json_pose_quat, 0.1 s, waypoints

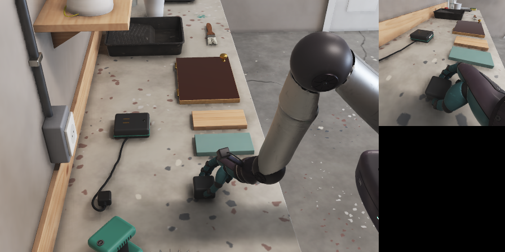R 495 -181 35, 57 0 -82, 0 -100 0, 54, tips 15 15 124, 23 85 126, 6 84 125, -10 40 65, -21 39 58. Camera 598 642 875, -5 -79 -61, -100 6 1
{"arm": {"position": [0.495, -0.181, 0.035], "rotation": [0.000, -0.955, 0.000, -0.298], "gripper": 0.054, "thumb": [0.015, 0.015, 0.124], "index": [0.023, 0.085, 0.126], "middle": [0.006, 0.084, 0.125], "ring": [-0.010, 0.040, 0.065], "little": [-0.021, 0.039, 0.058]}}

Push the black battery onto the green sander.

{"arm": {"position": [0.497, -0.181, 0.029], "rotation": [0.000, -0.953, 0.003, -0.303], "gripper": 0.041, "thumb": [0.016, 0.030, 0.122], "index": [0.023, 0.077, 0.125], "middle": [0.006, 0.077, 0.124]}}
